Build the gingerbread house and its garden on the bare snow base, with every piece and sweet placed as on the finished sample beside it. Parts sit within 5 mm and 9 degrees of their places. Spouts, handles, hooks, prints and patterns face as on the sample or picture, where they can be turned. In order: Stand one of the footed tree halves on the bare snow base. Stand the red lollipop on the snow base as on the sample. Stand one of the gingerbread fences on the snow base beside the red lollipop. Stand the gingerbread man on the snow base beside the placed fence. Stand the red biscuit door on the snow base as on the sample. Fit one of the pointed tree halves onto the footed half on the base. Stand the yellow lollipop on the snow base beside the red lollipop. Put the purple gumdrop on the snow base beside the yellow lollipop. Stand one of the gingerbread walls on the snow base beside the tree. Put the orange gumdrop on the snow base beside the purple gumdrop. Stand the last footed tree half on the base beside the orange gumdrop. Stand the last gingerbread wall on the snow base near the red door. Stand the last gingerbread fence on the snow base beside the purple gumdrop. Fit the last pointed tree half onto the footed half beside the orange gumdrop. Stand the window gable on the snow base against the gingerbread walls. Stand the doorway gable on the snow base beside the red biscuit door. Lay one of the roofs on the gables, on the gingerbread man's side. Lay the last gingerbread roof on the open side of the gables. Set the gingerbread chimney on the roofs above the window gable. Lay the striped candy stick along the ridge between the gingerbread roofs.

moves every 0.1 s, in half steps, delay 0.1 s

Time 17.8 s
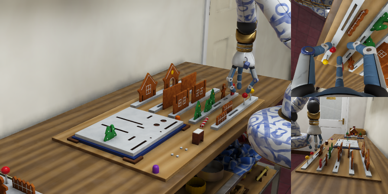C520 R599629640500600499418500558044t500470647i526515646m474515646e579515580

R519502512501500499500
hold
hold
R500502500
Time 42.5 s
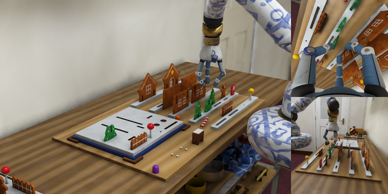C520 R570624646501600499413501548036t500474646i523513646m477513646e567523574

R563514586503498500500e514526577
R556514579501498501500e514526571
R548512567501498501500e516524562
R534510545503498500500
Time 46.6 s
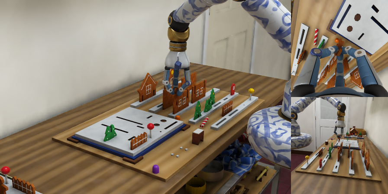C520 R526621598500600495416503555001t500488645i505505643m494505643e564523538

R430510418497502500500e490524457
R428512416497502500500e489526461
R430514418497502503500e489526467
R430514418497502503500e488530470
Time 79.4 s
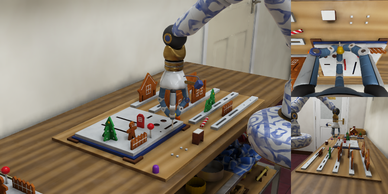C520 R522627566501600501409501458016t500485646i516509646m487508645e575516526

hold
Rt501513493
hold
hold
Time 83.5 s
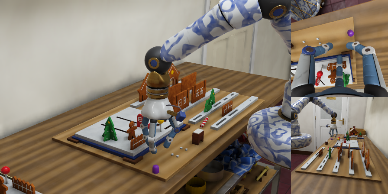C520 R509636521500600501402500480040t500472646i525514647m476514647e576531503

R497518462
R499506487499502501500
hold
hold
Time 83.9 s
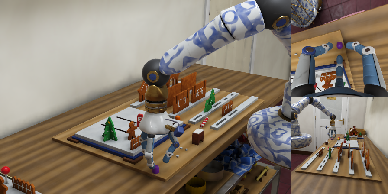C520 R508640514500600500401500483040t500472646i525514647m476514647e576533501

hold
hold
R499510501t500504501i495497500m504498500
R499522501t500506501i493496500m506496500e490518493
R499530501t500511501i489494500m511494500
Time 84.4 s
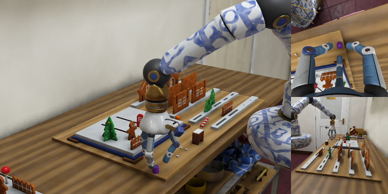C520 R508641514500600500401500483036t500474647i523513647m477513647e575534500

R500528500t500507500i494497500m506496500
R500516500t500505498i493496497m506496497
Rt500503499i497498499m502499499
Ri497498499m503499499
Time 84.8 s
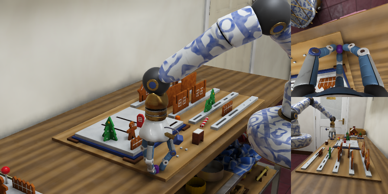C520 R508646514500600500401500483017t500483646i514508646m486508646e574537500

Rt500506498i494496497m506497498
Rt500505498i494496497m505497498
hold
Rt500505498i494495497m505497498
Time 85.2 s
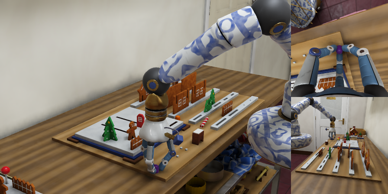C520 R508646514500600500401500483013t500484646i513508646m488507645e574537500

R499496501t500507497i492495496m506496497
R501476504i492494496m507496497
R501454510
R502436531
R502428555
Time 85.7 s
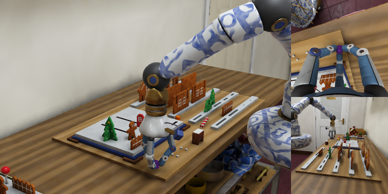C520 R508639516500600500401500483013t500484646i513508646m489507645e576531502

R503436577e507462534
R503450589t500509496i490493494m508495495e498470537
R503460595t500510495i489492493m509494494e493474539
R503464601t500508496i490493494m508495495e488476543
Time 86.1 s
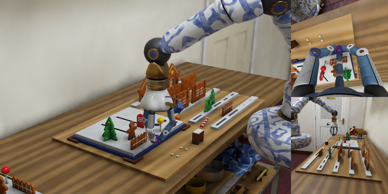C520 R509626532500600500401500483012t500485646i513508646m489507645e577524510

R504470602t500507497i492494496m506497497e487482545
R504476602e485486546
R506482604e480492546
R506492604e477498546
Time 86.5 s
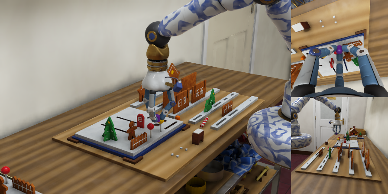C520 R510620554500600500401500483013t500485646i513508646m489507645e573520521

R504506602e470506547
R503522598e464514547
R502544585e459524544
R503562568e457532536
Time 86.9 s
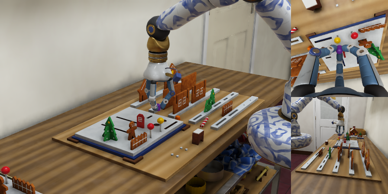C520 R511623575501600500401501483013t500485646i513508646m489507645e566523531

R501568543e462532524
R501560521t500509496i490492494m508495496e473528514
R501536507i489491493m509494495e486516505
Rt500510495i488491492e497504500
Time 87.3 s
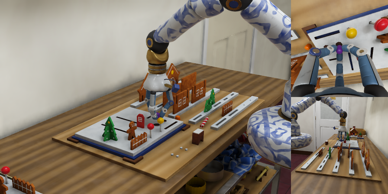C520 R512637583501600500401501483012t500485646i513508646m489507645e559529535

R500500500t500507497i492494496m505497497
hold
R500500500
R501502499503500503500
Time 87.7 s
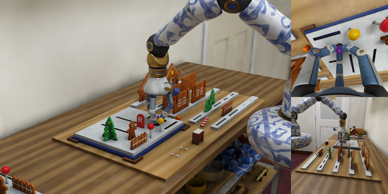C520 R512637583501600500401501483013t500485646i513508646m489507645e559529535

R503504497508500506500
R502504496511498506500
R502504496510498505500
R501506499
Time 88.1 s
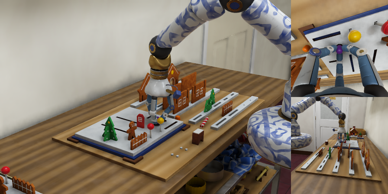C520 R512638583497600506402498482013t500485646i513508646m489507645e561528532

R500508500
R499506501
R497506503
R498506504
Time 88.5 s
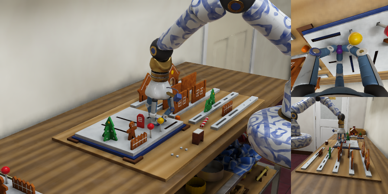C520 R512639583497600507402498482013t500485646i513508646m489507645e560529532

R498506504
R499504501
R500504500
Rt500508496i491492494m507495496
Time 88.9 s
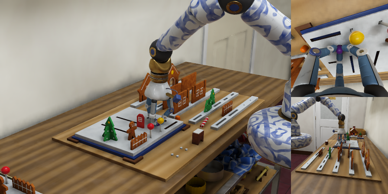C520 R512640584497600507402498482013t500485646i513507646m489507645e560529532

R501504499t500509496i490492494m508495496
Rt500510495i488491493m509494495
hold
R500500500i489491493
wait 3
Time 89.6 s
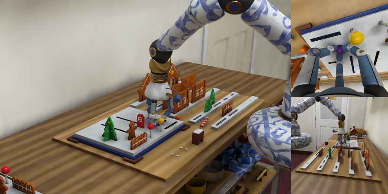C520 R512640584497600507402498482012t500485646i513507646m489506645e560529532

Rt500509496i490492494m508495496
R500502500t500504499i496497498m503498499
Rt500499500i501500500m499500500
R501504499i501501500m499500500
Rt500498500i502501500m499501500
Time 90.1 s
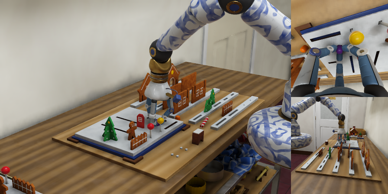C520 R512640584496600507402498482014t500484646i513508646m488507646e560529532

Rt500497500i502501500m498501499
Rt500496500i504501500m498501499
Rt500495501
R500502500i504501501
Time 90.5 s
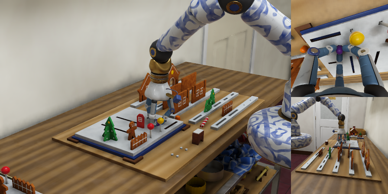C520 R512641584496600507402498482018t500482645i515509645m486508645e560529532

R500486500t500496501i504501501
R501466501t500494501i505502501m497501500
R507454510500506500500t500494501i506503501m493504501
R512458522500512500500i504503501m493504502
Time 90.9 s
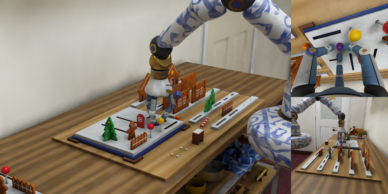C520 R512635584497600507401498484027t500476646i520511646m483510645e562526532

R521464540497520500500
R529468555497528500500e503490521
R534472567497534500500e499494525
R535474568496536498500m499501500e496496531
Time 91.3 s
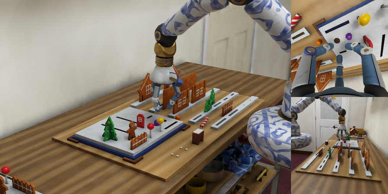C520 R518628595498600506400497503034t500474647i522513647m479512647e564524536

R537476569496534498500e496496534
R537478569497534500500e494500535
R537482569497536500500e493504537
R537486569496536498500e488508541
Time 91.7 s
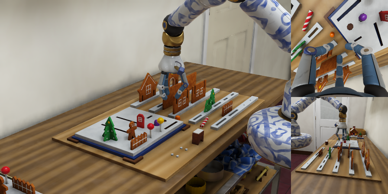C520 R526623610499600503404498529035t500474647i522513647m478513646e563523544

R537492572496536498500
R537500569497536500500
R531506561497530500500
R526508549499524499500
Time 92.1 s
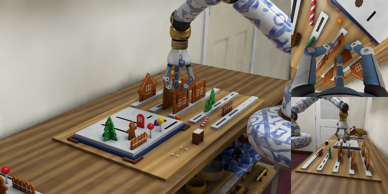C520 R534623624500600500415500552035t500474647i522513647m478513647e560526554

R517506530499516499500
R507502510500506500500
hold
R500500500
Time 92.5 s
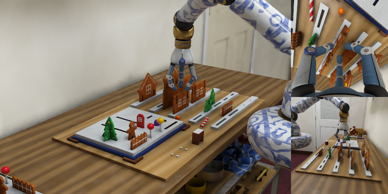C520 R536623627500600500418500558035t500474647i522513647m478513647e559527557

Rt500502500i498499500m501499500
R500508500t500505500i496498500m504497500
R501520501500498500500t500505500
R501530501t500502499i497499499m502499499e487516504
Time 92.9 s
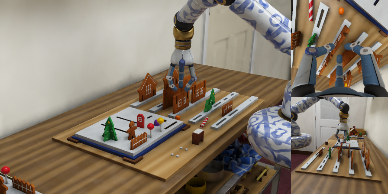C520 R536626628500600500418500557028t500478647i519511647m480511647e559528558

R501532501t500507497i491494496m509495496
R500534500t500504500i497498500m503498500
R500534500t500509501i494496501m506496501
R500524500t500502502i499500502m502499502
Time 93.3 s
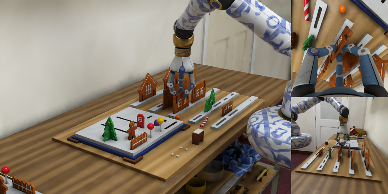C520 R536633628500600500418500557017t500484646i514508646m485508646e556531559

Rt500504501i497498501m503499501
Rt500503499i497498499m502499499
Rt500511495i487492493m512493493
Rt500517490i479488485m520488486
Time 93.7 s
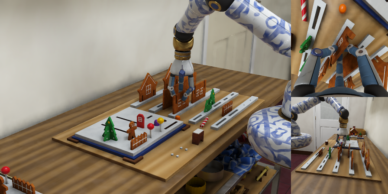C520 R536634628500600500418500557009t500488647i511507646m489507646e556532559

R500498500i481488486
R500482500t500516491i484489489m515490490
R499462499t500516491i485488489m514489490
R492454494500494500500m515488490
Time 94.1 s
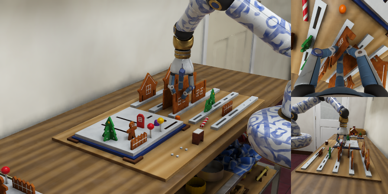C520 R536630628500600500418500557004t500489646i507506644m492506644e557530558

R482458487500488500500i483488487m516489488
R469464472500478500500e507490475
R456468461499468499500
R450472454499462499500i484489488m515489489
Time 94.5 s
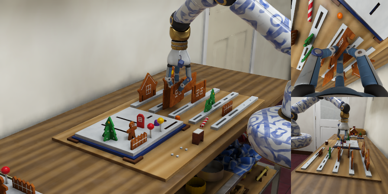C520 R530622623501600500410501543004t500489646i507506644m493506644e559527554

R448476455499460499500
R448478455500462500500
R447478454500462500500
R448478453499462499500
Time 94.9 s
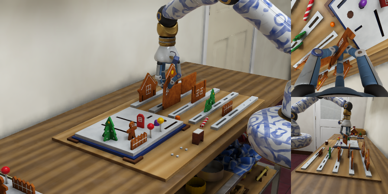C520 R519617613502600500401502516004t500489646i507506644m493506644e560525550

R448478453499460499500
R447480454497460500500e495506486
R448480455497462500500
R448482453499462499500
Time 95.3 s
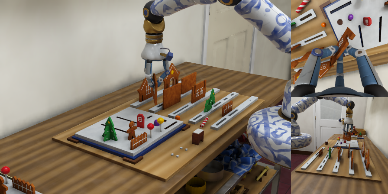C520 R507613603503600499401503487004t500489646i507506644m493506644e559526547

R448486453500462500500
R447492454499462501500
R448496455497460500500
R448502455499460499500
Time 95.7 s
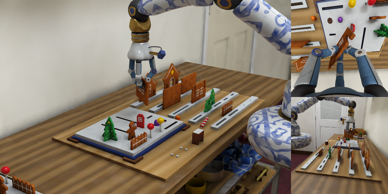C520 R496611593504600500409503459004t500489646i507506644m493506644e557529546

R448510453500462500500
R447518454499462501500
R448526455497462500500e476544498
R451538458497464500500
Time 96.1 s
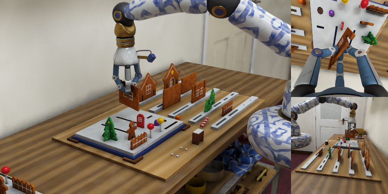C520 R484614584505600500424504435004t500489646i507506644m493506644e552537546

R452548457499466501500
R459548464499470501500
R469544472499476501500
R482530484500486500500
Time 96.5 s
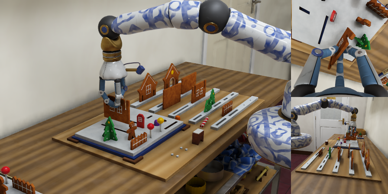C520 R475625576505600501441504420004t500489646i507506644m493506644e547547546

hold
R500500500
hold
hold
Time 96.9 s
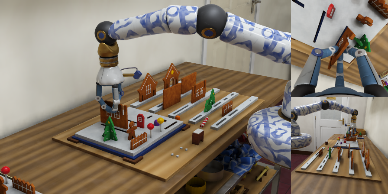C520 R475626575505600501442504418004t500489646i507506644m493506644e546549546

R501502501
R504504502501498499500
R504506502
R503506500
R500508500501500499500
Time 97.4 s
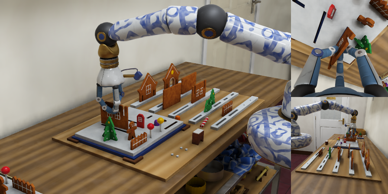C520 R475627575506600502443505418004t500489646i507506644m493506644e546549546

R497510500
R496510501
R496508501
R500508500
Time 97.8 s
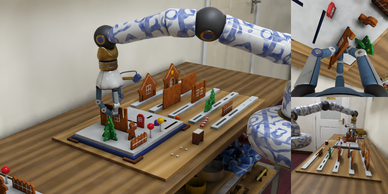C520 R474629575507600502443506418004t500489646i507506644m493506644e546551547

R504508499501500501500
R504508499501500504500
R504508499503500506500
hold
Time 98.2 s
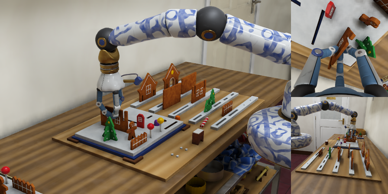C520 R475632575504600503443505418004t500489646i507506644m493506644e546549544

R501502499
hold
R500500500
Rt500514493i486490491m513491491
Rt500506498i494495497m506496497
Rt500499500i501500500m499500500
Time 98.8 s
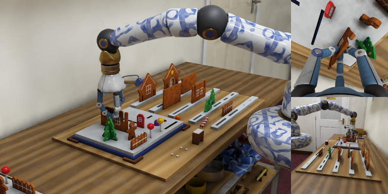C520 R475632575504600504443505418004t500489646i507506645m493506644e547549544

Ri501500500
Rt500499499i501501499m499501499
Rt500498499i502501499m498501499
Rt500495500i504502500m496502500
Rt500493500i507502501m493503502
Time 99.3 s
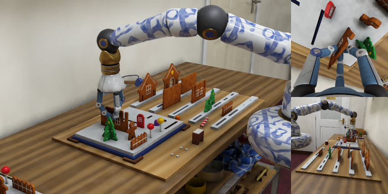C520 R475632575504600504443505418010t500486646i509508644m491508643e547549544

Rt500495501i507502502
Rm495501503
R500498500m497500501
R499480499i502500501m498500501
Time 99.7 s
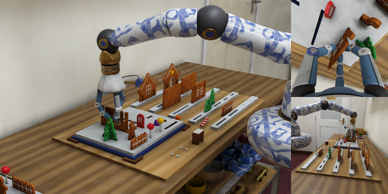C520 R475632575504600504443505418023t500480646i516510646m484510646e547549544

R497458497
R500446497
R503446500t500498500i502501500m498501500
R521458511500498500500t500493500i506504500m493504500
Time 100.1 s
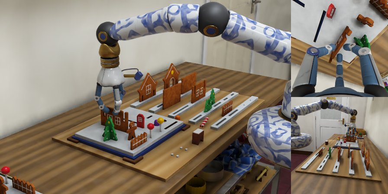C520 R475623575504600504443505418024t500480647i518510647m483510647e548545544

R543474523500494500500t500492500i507504500e525454485
R565496535499490501500i505503500e532446484
R578512543499490501500t500498500e534442493
R584524547499490501500e534448501
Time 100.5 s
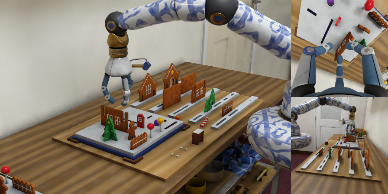C520 R485620580503600503447504415039t500472647i524514647m476514647e555534542

R586530546499490501500e529456508
R584534547500490500500e526464514
R583534546500490500500e520470519
R583536546497490500500e519474523
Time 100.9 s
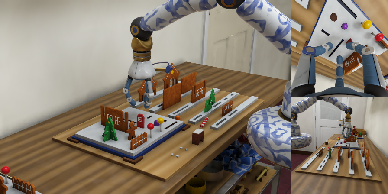C520 R504626590501600502454503411040t500472647i524514647m476514647e561525545

R583536546497490500500
R583538546500490500500
R582536544500488500500
R572530540500490500500
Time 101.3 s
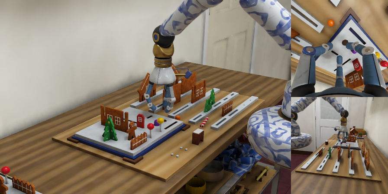C520 R521635600500600501461501408040t500472647i524514647m476514647e564521553

R557524532499494501500
R533516518500496500500
R512506508
hold
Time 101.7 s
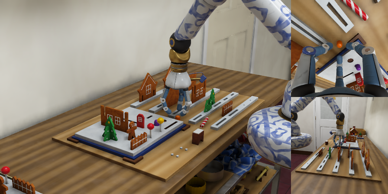C520 R532639605500600500466500406040t500472647i524514647m476514647e566519558

hold
R501510499t500505500i496498500m504498500
R501520499t500503499i496498499m503498499
R500526500t500506498i492495497m508495497
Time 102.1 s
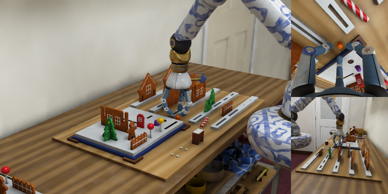C520 R532641605500600500465501406036t500474647i523513647m477513647e565520558

R500526500t500504500i497498500m503498500
R500516500t500508501i494497501m506496501
Rt500509501i493496501m507496501
Rt500503499i495497499m505497499
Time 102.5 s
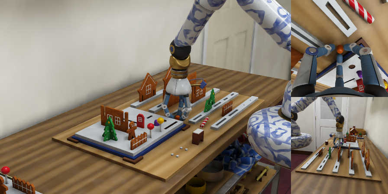C520 R532645605500600501466501406022t500481647i517510646m483510646e563522559

Rt500501500i499499500m501499500
Rt500501500i499499500m501499500
Rt500506498i494497497m506497497
Rt500510496i488494494m512494494
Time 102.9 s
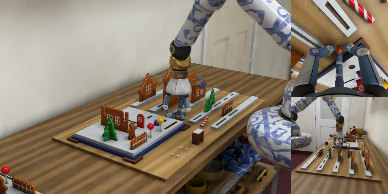C520 R532645605500600501466501406015t500484646i514508646m486508646e563522559

R500496500t500511495i487493493m513493493
R500482500
R499466499t500509496e513486485
R491456490e514484476
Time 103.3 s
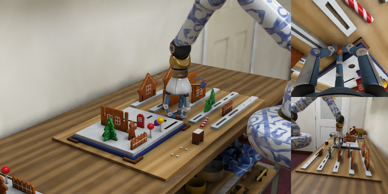C520 R532641605500600501465500406011t500487646i512507645m488507645e565520558

R477456478e512486472
R460470463e503496470
R448486453e491508467
R451504453e484516474
